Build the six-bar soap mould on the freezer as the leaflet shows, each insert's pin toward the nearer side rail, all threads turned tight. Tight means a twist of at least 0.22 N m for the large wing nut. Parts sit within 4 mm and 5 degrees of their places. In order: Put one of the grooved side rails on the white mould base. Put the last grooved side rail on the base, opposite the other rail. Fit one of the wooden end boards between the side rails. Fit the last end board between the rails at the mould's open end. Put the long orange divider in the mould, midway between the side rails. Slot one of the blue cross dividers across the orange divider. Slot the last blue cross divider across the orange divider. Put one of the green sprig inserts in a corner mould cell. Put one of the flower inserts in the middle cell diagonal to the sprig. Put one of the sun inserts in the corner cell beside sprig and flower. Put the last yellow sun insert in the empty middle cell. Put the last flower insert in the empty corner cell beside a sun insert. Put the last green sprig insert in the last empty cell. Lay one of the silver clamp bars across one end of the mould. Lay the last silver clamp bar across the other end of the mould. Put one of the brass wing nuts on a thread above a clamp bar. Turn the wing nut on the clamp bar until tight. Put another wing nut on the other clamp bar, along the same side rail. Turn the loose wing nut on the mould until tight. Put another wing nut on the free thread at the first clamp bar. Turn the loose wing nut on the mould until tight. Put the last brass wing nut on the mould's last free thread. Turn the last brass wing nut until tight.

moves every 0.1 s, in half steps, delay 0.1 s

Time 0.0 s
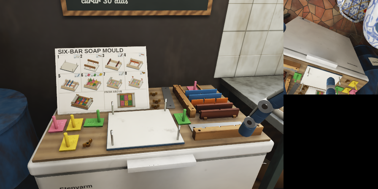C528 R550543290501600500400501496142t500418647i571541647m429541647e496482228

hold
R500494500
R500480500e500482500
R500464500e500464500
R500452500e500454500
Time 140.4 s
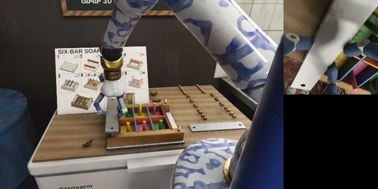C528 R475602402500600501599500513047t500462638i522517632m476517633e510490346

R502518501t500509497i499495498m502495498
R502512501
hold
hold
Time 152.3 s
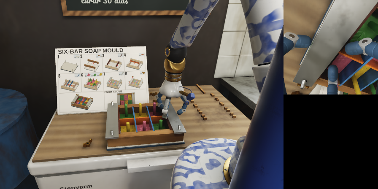C528 R528603409498600501401498487057t500457642i527519635m474519634e551476364

R500490500t500498505i509503511m491502511
R500484500t500502501i506501506m493501507
R500478500t500502500
R500470500t500502499
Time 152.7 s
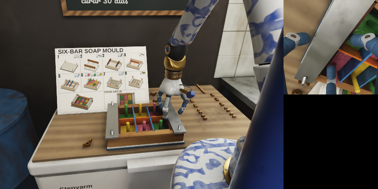C528 R528600409498600501401498487070t500456646i537522645m464522645e552475361

R500452500
R500438500499500497500
R501444498
R500462500498500496500
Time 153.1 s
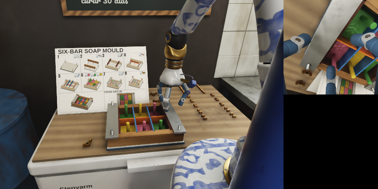C528 R527589409499600501401499487070t500457645i537522645m463522645e554471354

R502480501
hold
hold
hold
Rm499500500
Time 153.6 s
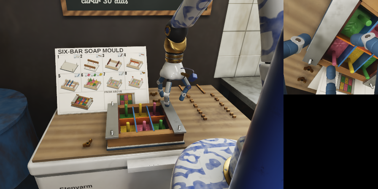C528 R528587409500600500401500487070t500457645i537522645m463522645e555470353

Rt500494502i505503502m495502502
Rt500482504i516509504m484509504
Rt500471503i526515503m474515503
Rt500469499i527515499m473516499
Rt500481497i518510497m481511497
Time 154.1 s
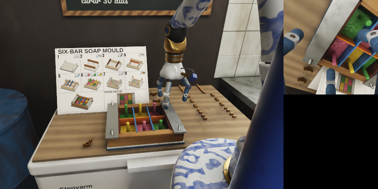C528 R528587409500600500401500487118t500433650i558534649m442533649e555470354

Rt500489498m491505498
Rt500496499
Ri502501500
R500498500t500504500i498499500m502498500
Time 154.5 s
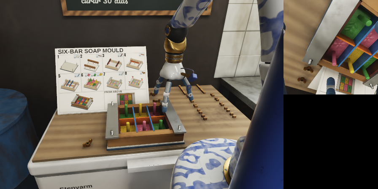C528 R528587409500600500401500487142t500417647i570540647m429541647e555470354

R499488502500502500500t500510500i492495500m507496500
R500478504500508500500t500512500i490494500m510494500
R501480510500524500500t500510499i491495499m509495499
R502490520500542500500t500507499i491495499m509495499
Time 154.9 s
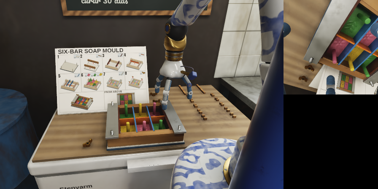C528 R528584410500600500400500491127t500429647i561535647m438536647e555470352

R501504533500564500500t500506500i490494500m509495500
R503514542500582500500t500506500i495497500m504498500
R504520544501590498500t500506500i496498500m505497500e471520529
R504520544501594498500t500501500i495497500m504498500e468522530
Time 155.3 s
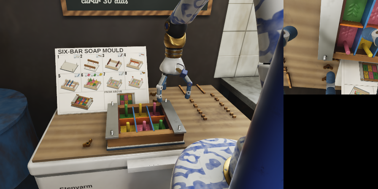C528 R528585417500600500409500541107t500437647i552530646m446531647e551473358

R503520546500596500500t500509501i480489499m520489499e470522531
R504520547502596501500t500501500i500500501m501499500
R503520546503596499500t500506500i497498500m504497500
R503520546503596499500t500499499i509505500m492505500
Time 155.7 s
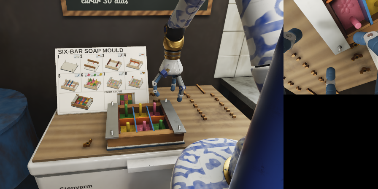C528 R529590427500600500457500591090t500442647i544525647m456525647e545478365

R503520546502596501500
R504520547502596501500t500498500m495503500
R503520546500596500500
R503520546500594500500
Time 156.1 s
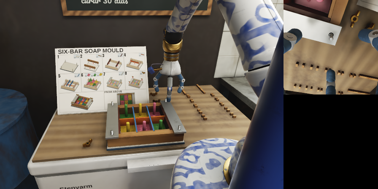C528 R530594437500600500527499596099t500442647i549529647m450529647e538486371

R503520546502594501500
R502520543503590499500
R502522536503578499500
R502526527502558501500
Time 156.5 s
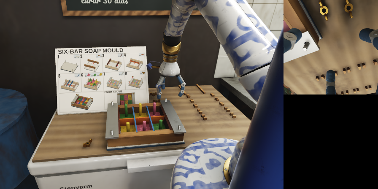C528 R530599446501600501582499558100t500442647i550529647m450529647e533494377

R502528515502534501500
R503528507500516500500
R499518502
R500506500
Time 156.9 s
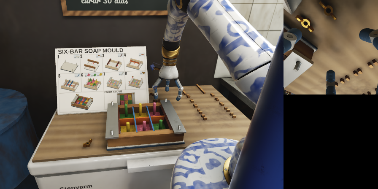C528 R531604449501600500593499538100t500442647i550529647m450529647e531498380

hold
hold
R500510500
R500522500
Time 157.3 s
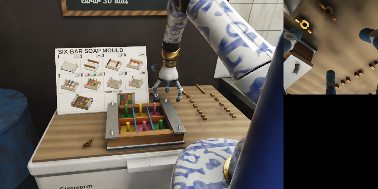C528 R531605449501600501593499538100t500442647i550529647m450529647e531498380

R502530501
R502532501503500499500
R500530500e490516505
R498524499
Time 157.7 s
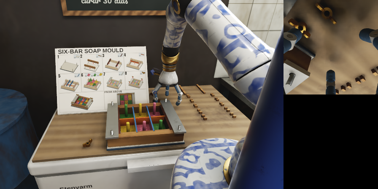C528 R531611450501600502593498538100t500442647i550529647m450529647e530502382

hold
R502502501
R508502502
R516502505t500501500
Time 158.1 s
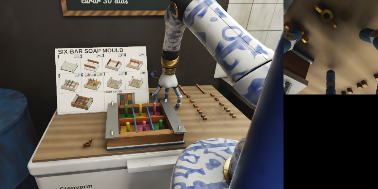C528 R531613450501600502592499538100t500441647i550529647m450529647e530503383

R524502507
R528500508
R528500508t500504500
R528500508t500504500
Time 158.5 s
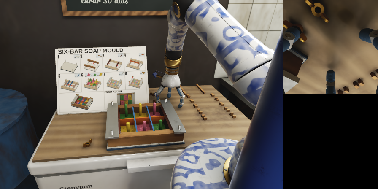C528 R536613451501600502592499538101t500440646i550529647m450529647e533503384

R525500508t500504500
R527502509
R527502509t500503501
R528500508t500504501
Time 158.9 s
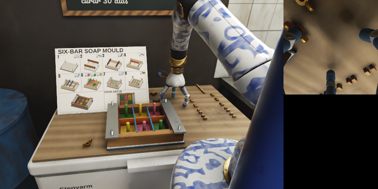C528 R541613453501600502593499538100t500441646i550529647m450529647e536503386

R528500508
R525502508
R523502509t500504500
R521502508
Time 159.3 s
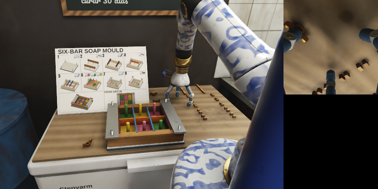C528 R547613454500600502593499538100t500441647i550529647m450529647e539503388

R514502504
hold
hold
hold
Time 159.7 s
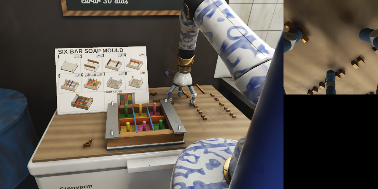C528 R549613455500600502593499538099t500442647i550529647m450529647e539503388

R502498501
R502496501
R500492500
R500490500t500498500
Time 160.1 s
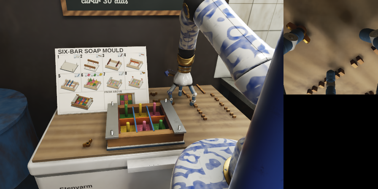C528 R549612455501600502593498538097t500445647i550529647m450529647e539503388

R500488500t500497500
R500488500
R501486498
R501484498500498500500t500503500i498499500m502499500
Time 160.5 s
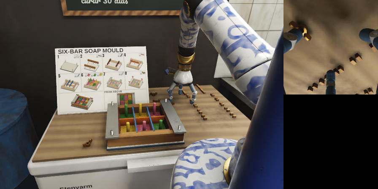C528 R549610455501600502593498538099t500443647i550529647m450529647e539502387

R498482499500494500500t500509500i493496500m507496500
R497482498500490500500t500512500i490494500m510494500
R497484498500488500500i490494500m510494500
R497486498500482500500t500506500i490494500m510494500
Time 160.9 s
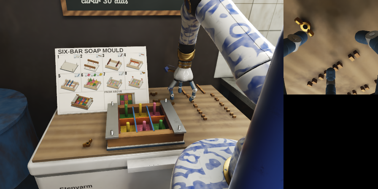C528 R549606455501600502590498544078t500454647i541524647m459524647e540499385

R495490497498470499500t500509500i490494500m510494500
R490494497498460499500t500512500i489494500m511494500
R489496496500454500500t500513500i489494500m511494500
R488496493500450500500t500513500i489494500m511494500
